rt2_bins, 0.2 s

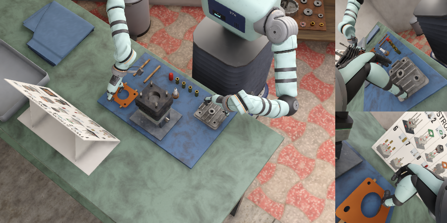R 648 -182 65, -1 1 -100, 100 0 -1, 19, tips 13 18 90, 14 61 91, 5 37 63. L 451 196 92, -2 -3 -100, -3 100 -3, 81, tips 13 8 104, 17 -86 105, 3 -86 105. Base. Camera 1276 623 1719, -37 -31 -87, -62 79 -2

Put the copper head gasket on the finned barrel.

0 128 128 128 128 128 128 195 128 128 128 128 128 128 128 128 128 129 128 125 133 125 122 0 128 128 128 128 128 128 128 128 128 128 128 128
